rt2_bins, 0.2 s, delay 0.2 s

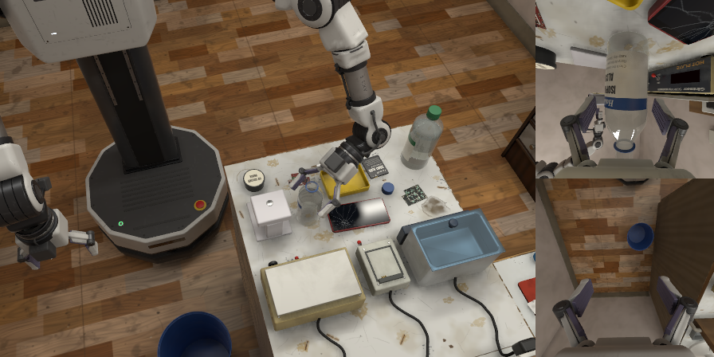R 661 -97 999, 0 0 -100, 0 100 0, 96. L 605 409 889, 37 -80 -47, 91 42 0, 86. Camera 1108 192 1825, -53 13 -84, 26 97 -1

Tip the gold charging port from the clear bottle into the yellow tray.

0 128 128 128 128 128 128 0 128 128 128 128 128 128 133
